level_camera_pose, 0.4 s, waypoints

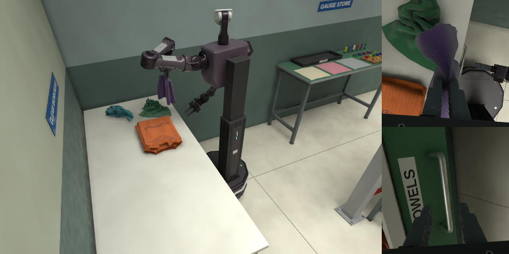R -69 1182 1783, -76 58 -30, 55 81 20, 35. L -212 785 1712, -11 98 18, 87 0 49, 8. Base. Camera 1921, -2 60 80, 100 3 0
R483796696424558470555581520035 L447696678489598518587500549008 B500500500

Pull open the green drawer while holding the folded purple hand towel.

R481798694424557468553582522035 L447696678489598518587500549006
